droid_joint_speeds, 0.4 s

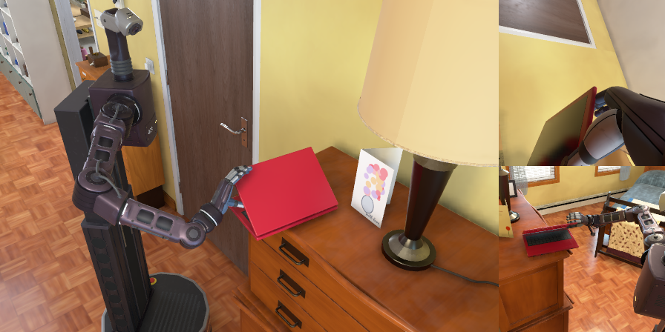R joints 70 84 -93 85 -144 -67 -166, 494 -340 1311, 85 51 -16, -20 58 79, 81, tips 13 -11 103, 17 84 105, 3 90 105, -11 90 102, -24 88 86. Torso joints 885. Camera 594 -1233 1998, -9 82 -56, 99 11 0

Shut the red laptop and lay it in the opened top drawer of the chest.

[-0.08, 0.12, -0.02, 0.13, 0.26, 0.02, 0.26, 0.04, -0.004, 0.003, 0.000, 0.000, -0.006, 0.001, 0.000, 0.000, 0.000, 0.000, 0.000, 0.000, 0.000, 0.000, 0.000, 0.000]
